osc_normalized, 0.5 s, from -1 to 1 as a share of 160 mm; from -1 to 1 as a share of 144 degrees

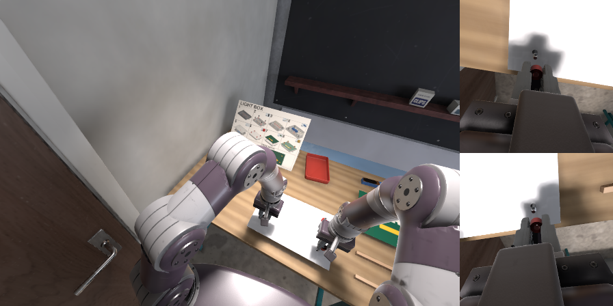R 337 -220 107, 0 0 -100, -20 -98 0, 18. L 382 0 108, 1 0 -100, -20 -98 0, 19. Base. Camera 12 21 790, 68 23 -69, 32 -95 0

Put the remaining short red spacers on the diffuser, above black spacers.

[0.018, 0.006, -0.005, 0.000, 0.001, 0.000, 0.74, 0.017, 0.007, -0.007, 0.000, 0.003, 0.000, 0.77, 0.006, 0.002, 0.000]
